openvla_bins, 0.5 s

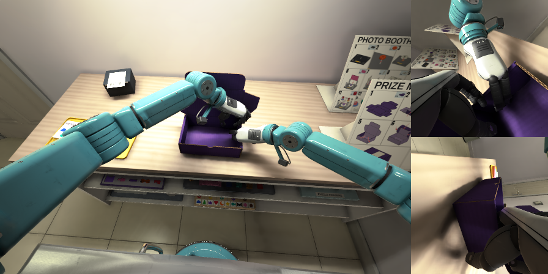R 139 -4 666, -3 -4 100, -99 -10 -4, 24, tips 15 27 125, 21 67 126, 4 67 125. L 100 -51 636, 5 42 91, -100 4 4, 39, tips 15 -15 125, 21 -57 121, 3 -80 124. Base. Head 5 54. Camera 564, 0 -58 -81

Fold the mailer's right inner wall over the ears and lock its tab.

128 128 128 128 128 128 64 128 128 128 128 128 128 128 128 128 130 119 115 128 128 128 132 128 128 128 128 120 128 129 128 129 128 128 128 128 128
